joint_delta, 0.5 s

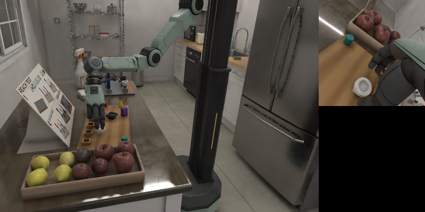R joints -27 41 54 35 -77 -64, 630 426 981, 0 4 -100, 2 100 4, 72, tips 20 11 149, 31 102 150, 8 101 150, -13 48 80. Torso joints 780. Base. Camera 609 1398 1462, -23 -89 -39, -97 23 4

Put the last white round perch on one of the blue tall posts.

R500504455506534475488t500507500i500496500m500493500r500500500 B500500500
